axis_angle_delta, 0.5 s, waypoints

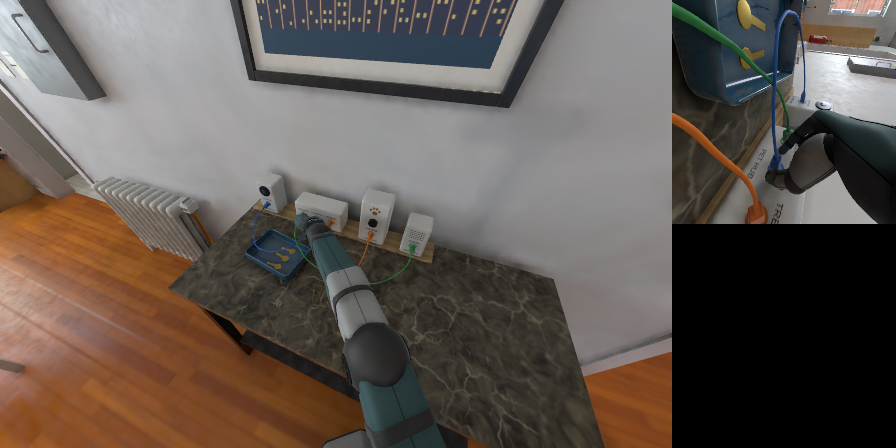R 40 870 66, 52 63 -58, -76 65 2, 16, tips 16 25 124, 15 69 125, 7 44 70. Base. Head 75 45. Camera -39 252 669, 18 68 -71, 97 -26 0

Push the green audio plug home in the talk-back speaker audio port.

position: -1.3 -4.8 3.0; rotation: 0.22 -0.19 -0.96 0.6; gripper: 2.1; thumb: 0.0 -0.3 0.0; index: 0.0 0.3 0.0; middle: 0.0 0.0 0.4
base: 0.0 0.0 0.0
